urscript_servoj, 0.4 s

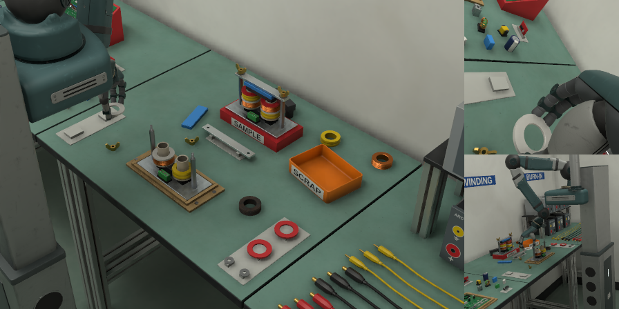R joints -38 71 141 -69 1, 284 197 135, 1 2 -100, 79 61 2, 45, tips 16 16 124, 24 76 126, 5 77 125. Torso joints 903. Base. Camera -419 -1095 1136, 50 60 -62, 76 -65 -1
servoj([-0.6697, 1.2333, 2.4553, -1.2118, 0.0097])
rq_move(134)
set_thumb([0.016, 0.016, 0.124])
set_index([0.024, 0.076, 0.126])
set_middle([0.005, 0.077, 0.125])
set_torso([0.903])
set_base([0.000, 0.000, 0.0000])

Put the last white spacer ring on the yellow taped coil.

servoj([-0.3441, 1.2142, 2.5212, -1.2523, -0.0025])
rq_move(174)
set_thumb([0.017, 0.037, 0.121])
set_index([0.023, 0.064, 0.124])
set_middle([0.006, 0.068, 0.123])
set_base([0.000, 0.000, 0.0003])
